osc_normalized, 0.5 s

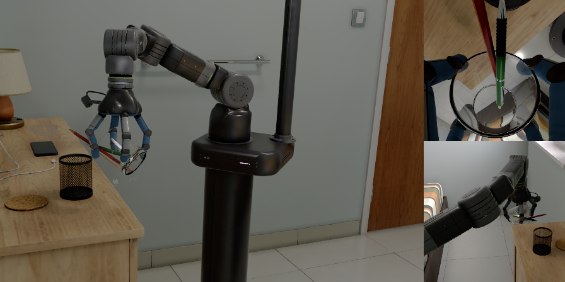R 628 -62 135, 12 5 -99, -70 72 -5, 91, tips 0 -54 147, 47 2 147, 2 54 147, -53 -2 147. Camera 1701 585 488, -90 -35 -25, -37 93 4

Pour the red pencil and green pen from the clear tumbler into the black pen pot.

[0.057, -0.032, 0.073, 0.344, -0.145, -0.082, -0.02, 0.000, 0.000, 0.000, 0.000, 0.000, 0.000, 0.000, 0.000, 0.000, 0.000, 0.000, 0.000]
